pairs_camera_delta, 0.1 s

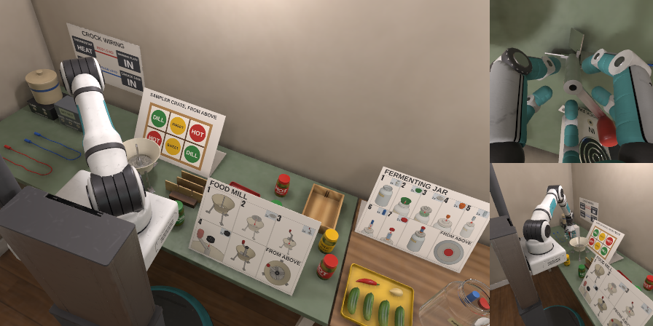R -638 -81 1462, -10 70 70, -74 -53 43, 51, tips 0 -33 146, 31 -10 146, 20 28 146, -20 27 146, -31 -10 146. Base. Camera 1924, 10 -70 -71

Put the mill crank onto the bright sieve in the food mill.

position x=-3 y=+20 z=+20 rotation rx=+0.2 ry=+0.0 rz=+0.1 grip=-12 thumb thumb_x=+0 thumb_y=+4 thumb_z=+1 index index_x=-4 index_y=+1 index_z=+1 middle middle_x=-6 middle_y=-8 middle_z=+1 ring ring_x=+2 ring_y=-3 ring_z=+1 little little_x=+4 little_y=+1 little_z=+1 | base forward=+0 left=+0 turn_left=+0.0
